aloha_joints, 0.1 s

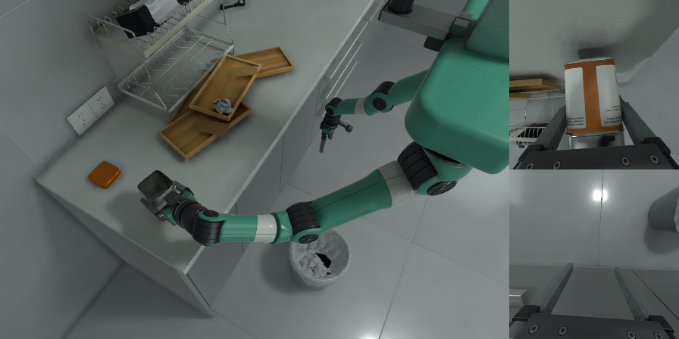R joints 7 31 24 0 -55 -7, 357 -244 435, 0 0 -100, 0 100 0, 80. L joints 45 52 66 -129 73 132, 561 507 899, 90 -14 -40, 15 99 0, 73. Torso joints 85. Base. Camera 77 720 1672, 33 -45 -83, -83 -55 -3
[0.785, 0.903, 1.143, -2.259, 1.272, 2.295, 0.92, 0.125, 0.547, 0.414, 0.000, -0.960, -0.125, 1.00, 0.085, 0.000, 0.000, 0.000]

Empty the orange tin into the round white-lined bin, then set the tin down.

[0.661, 1.016, 0.864, -2.292, 1.070, 2.238, 0.79, 0.125, 0.546, 0.416, 0.000, -0.963, -0.125, 1.00, 0.085, 0.000, 0.000, 0.000]
